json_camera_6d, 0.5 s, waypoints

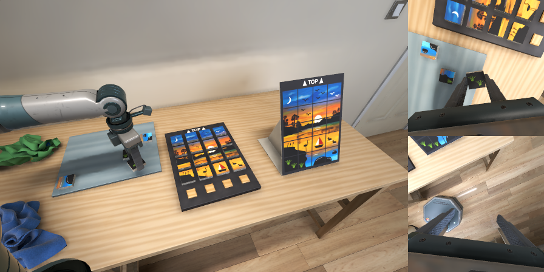R 539 173 308, 0 72 69, 96 20 -21, 128. L -245 92 681, 0 72 70, 66 53 -54, 50. Base. Head 17 44. Camera 612, 0 -72 -70
{"right": {"position": [0.539, 0.173, 0.308], "rotation": [0.291, -0.664, 0.689, 0.957, 0.203, -0.209], "gripper": 0.128}, "left": {"position": [-0.245, 0.092, 0.681], "rotation": [0.751, -0.459, 0.475, 0.660, 0.526, -0.536], "gripper": 0.050}, "base": [0.000, 0.000, 0.000], "head": [0.297, 0.767]}

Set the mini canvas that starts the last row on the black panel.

{"right": {"position": [0.538, 0.173, 0.307], "rotation": [0.292, -0.665, 0.688, 0.957, 0.204, -0.208], "gripper": 0.128}, "left": {"position": [-0.116, 0.136, 0.637], "rotation": [0.126, -0.686, 0.717, 0.992, 0.087, -0.091], "gripper": 0.043}, "base": [0.000, 0.000, 0.000], "head": [0.297, 0.767]}
